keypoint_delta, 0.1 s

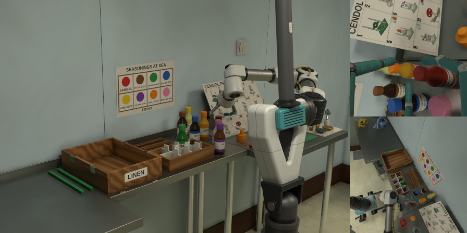R 217 563 2130, -12 57 81, 9 82 -56, 54, tips 0 -34 200, 29 17 199, -29 17 199. Base. Camera 1555, 0 27 96, 100 -1 0

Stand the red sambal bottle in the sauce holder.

R500520500501498501500499502t500501499i500500500m500500500
